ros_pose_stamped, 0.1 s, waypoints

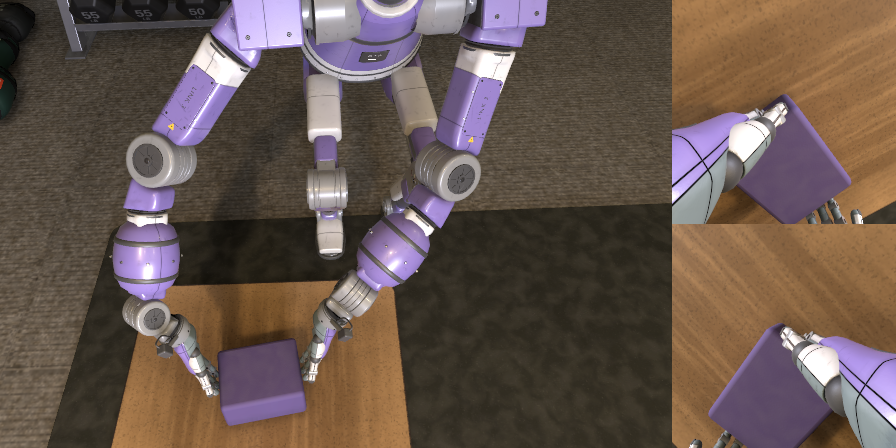R 450 -329 167, -3 92 -39, 15 -38 -91, 29, tips 56 104 74, 27 144 96, 5 152 103, -18 144 99. L 452 -240 174, 9 -96 -25, -3 -25 97, 30, tips 56 -104 74, 27 -144 96, 3 -153 102, -18 -145 97. Camera 1025 -157 1233, -65 5 -76, 10 99 -2
right_pose: {position: {x: 0.4498, y: -0.3285, z: 0.1665}, orientation: {x: -0.829, y: -0.071, z: -0.029, w: 0.554}}
right_gripper: {position: 0.0291}
right_thumb: {thumb_x: 0.0555, thumb_y: 0.1038, thumb_z: 0.0742}
right_index: {index_x: 0.0269, index_y: 0.1438, index_z: 0.0961}
right_middle: {middle_x: 0.0046, middle_y: 0.1520, middle_z: 0.1032}
right_ring: {ring_x: -0.0177, ring_y: 0.1443, ring_z: 0.0987}
left_pose: {position: {x: 0.4523, y: -0.2395, z: 0.1738}, orientation: {x: 0.790, y: 0.017, z: 0.042, w: 0.611}}
left_gripper: {position: 0.0297}
left_thumb: {thumb_x: 0.0558, thumb_y: -0.1038, thumb_z: 0.0740}
left_index: {index_x: 0.0268, index_y: -0.1442, index_z: 0.0961}
left_middle: {middle_x: 0.0032, middle_y: -0.1529, middle_z: 0.1020}
left_ring: {ring_x: -0.0178, ring_y: -0.1450, ring_z: 0.0975}

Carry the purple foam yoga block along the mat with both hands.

right_pose: {position: {x: 0.4494, y: -0.3241, z: 0.1674}, orientation: {x: -0.823, y: -0.072, z: -0.023, w: 0.563}}
right_gripper: {position: 0.0275}
right_thumb: {thumb_x: 0.0564, thumb_y: 0.1042, thumb_z: 0.0742}
right_index: {index_x: 0.0264, index_y: 0.1432, index_z: 0.0971}
right_middle: {middle_x: 0.0052, middle_y: 0.1469, middle_z: 0.1086}
right_ring: {ring_x: -0.0177, ring_y: 0.1454, ring_z: 0.0966}
left_pose: {position: {x: 0.4505, y: -0.2439, z: 0.1779}, orientation: {x: 0.781, y: 0.016, z: 0.043, w: 0.623}}
left_gripper: {position: 0.0148}
left_thumb: {thumb_x: 0.0563, thumb_y: -0.1039, thumb_z: 0.0741}
left_index: {index_x: 0.0265, index_y: -0.1436, index_z: 0.0971}
left_middle: {middle_x: 0.0047, middle_y: -0.1444, middle_z: 0.1104}
left_ring: {ring_x: -0.0179, ring_y: -0.1430, ring_z: 0.0988}
